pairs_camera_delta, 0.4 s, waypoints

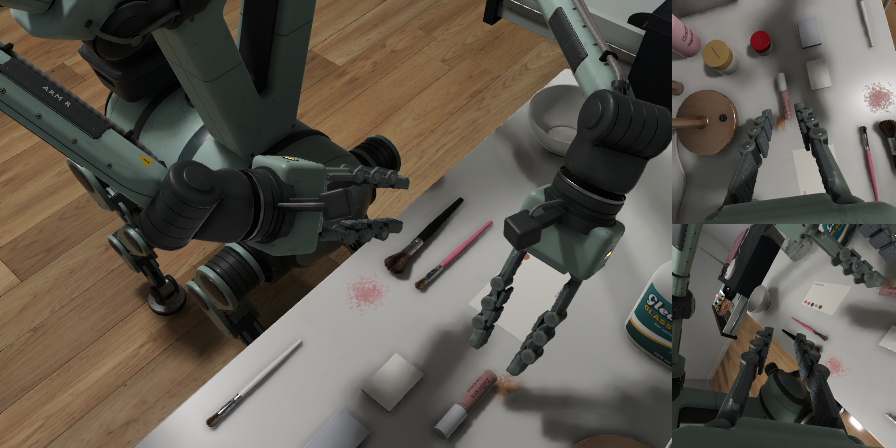R 52 -21 736, 73 -3 69, -14 97 19, 34. L 170 120 711, -32 84 45, -74 -51 44, 34. Camera 700, 0 -64 -76

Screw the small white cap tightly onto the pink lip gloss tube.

R: position x=+0 y=+1 z=+1 rotation rx=+0.1 ry=+0.0 rz=+0.1 | L: position x=+5 y=-25 z=-19 rotation rx=+0.1 ry=+0.0 rz=+0.1
